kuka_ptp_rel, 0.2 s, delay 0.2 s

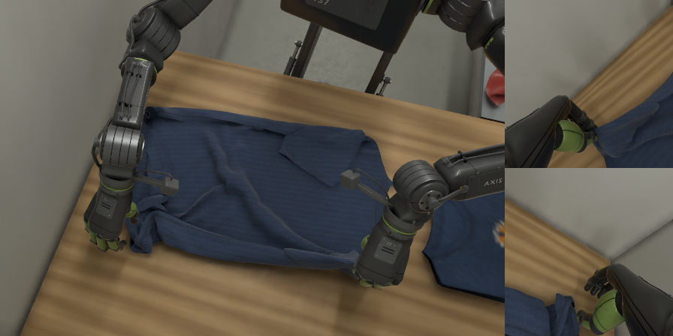R joints 66 23 -48 63 38 -73 27, 684 -197 103, -1 0 -100, 100 0 -1, 34, tips 15 22 124, 21 71 125, 4 72 125, -13 72 122, -28 74 109. L joints 95 55 -96 106 60 -68 63, 547 247 148, 0 0 -100, -100 -8 0, 0, tips 16 -40 125, 22 -53 127, 6 -49 126, -12 -47 121, -28 -49 109. Torso joints 366. Base. Camera 756 119 970, -33 -16 -93, -45 89 1

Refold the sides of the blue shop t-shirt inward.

R: PTP_REL {A1 -0.51, A2 -0.58, A3 -0.18, A4 -1.09, A5 -0.04, A6 1.33, A7 -0.82}
R: GRIP(38.1)
R: SET_thumb({thumb_x -0.1, thumb_y -0.9, thumb_z 0.0})
R: SET_index({index_x 0.0, index_y 1.0, index_z 0.0})
R: SET_middle({middle_x 0.0, middle_y 1.0, middle_z 0.0})
R: SET_ring({ring_x 0.0, ring_y 1.0, ring_z 0.0})
R: SET_little({little_x 0.0, little_y 0.9, little_z 0.0})
